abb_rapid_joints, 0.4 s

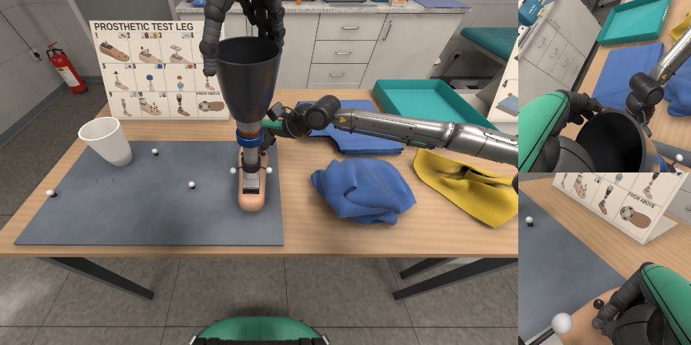R joints 87 38 -93 92 -93 34 -148, 542 18 860, -22 42 -88, 87 49 2, 0, tips 9 51 121, 18 48 125, 6 44 74, -10 41 66, -22 39 59. L joints 119 40 -77 108 96 -77 30, 450 18 1152, -1 0 -100, -73 68 0, 96, tips 16 15 121, 21 -110 122, 4 -109 124, -13 -109 120, -28 -106 101. Torso joints 221. Base. Head 0 42. Camera 145 1 1266, 64 0 -77, 0 -100 0
T_ROB_R: MoveAbsJ [86.7,37.8,-93.2,92.4,-93.3,34.1,-148.3], vmax, fine, tool0;
T_ROB_R: g_MoveTo 0.0;
T_ROB_R: Set_thumb [9.3,51.1,120.8];
T_ROB_R: Set_index [17.9,47.9,124.6];
T_ROB_R: Set_middle [6.4,43.9,73.6];
T_ROB_R: Set_ring [-9.7,40.5,65.6];
T_ROB_R: Set_little [-21.6,39.3,59.5];
T_ROB_L: MoveAbsJ [118.9,40.0,-76.6,108.2,95.9,-77.2,30.4], vmax, fine, tool0;
T_ROB_L: g_MoveTo 96.0;
T_ROB_L: Set_thumb [15.5,15.2,121.2];
T_ROB_L: Set_index [20.9,-109.8,122.1];
T_ROB_L: Set_middle [3.8,-109.4,124.1];
T_ROB_L: Set_ring [-12.6,-109.5,120.0];
T_ROB_L: Set_little [-28.0,-106.0,101.1];
Set_torso [220.9];
Set_base [0.0,0.0,0.0];
Set_head [0.0,41.9];

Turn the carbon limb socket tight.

T_ROB_R: MoveAbsJ [85.7,37.2,-93.8,91.2,-93.4,33.8,-148.9], vmax, fine, tool0;
T_ROB_R: Set_thumb [14.8,42.7,124.5];
T_ROB_R: Set_index [17.0,50.2,125.7];
T_ROB_R: Set_middle [6.4,43.8,73.8];
T_ROB_R: Set_ring [-9.7,40.5,65.7];
T_ROB_R: Set_little [-21.2,39.4,58.8];
T_ROB_L: MoveAbsJ [129.0,30.0,-85.5,108.4,84.8,-94.3,79.5], vmax, fine, tool0;
T_ROB_L: g_MoveTo 95.3;
T_ROB_L: Set_thumb [15.1,9.0,123.9];
T_ROB_L: Set_index [21.0,-101.6,124.8];
T_ROB_L: Set_middle [3.8,-100.6,125.0];
T_ROB_L: Set_ring [-12.6,-99.5,122.0];
T_ROB_L: Set_little [-27.8,-100.1,104.9];
Set_torso [222.0];
Set_base [-0.1,0.0,0.0];
